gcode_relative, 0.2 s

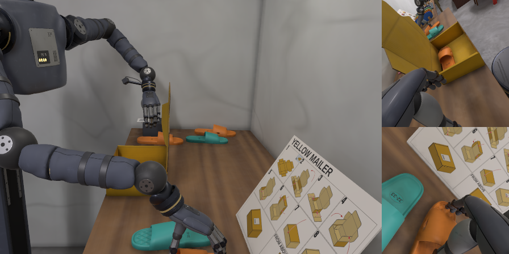R 667 -300 36, 5 -13 -99, 94 34 0, 96, tips 15 -10 124, 21 103 125, 4 103 125, -12 104 122, -28 102 103. L 327 382 152, 0 0 -100, -42 91 0, 88, tips 16 5 125, 21 -98 125, 4 -98 125, -12 -98 122, -27 -97 106. Base. Camera 753 -928 529, -16 95 -28, 98 18 4

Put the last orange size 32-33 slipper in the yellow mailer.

T1 G91 G1 X0.0 Y-0.3 Z-1.2 A0.0 B0.0 C0.0 S95.6
T2 G91 G1 X0.0 Y0.0 Z0.0 A0.0 B0.0 C0.0 S87.9
